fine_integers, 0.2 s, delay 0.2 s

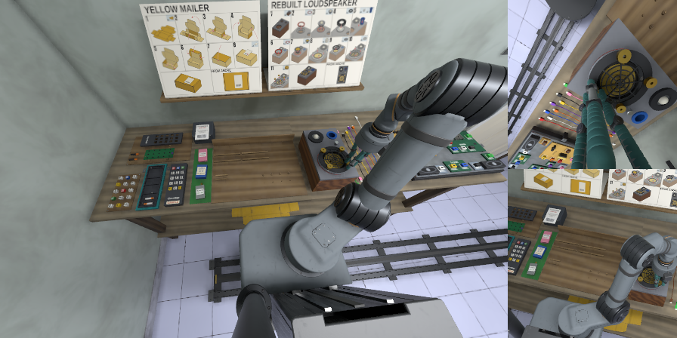R 376 -302 991, 0 0 -100, 15 99 0, 22. Base. Camera 8 162 1613, 52 -5 -85, -10 -100 0
37615,-30244,99077,-2435,-31295,-57,2239,0,0,0

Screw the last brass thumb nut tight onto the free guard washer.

37606,-30245,99080,11344,-29260,-102,3461,1,-16,1
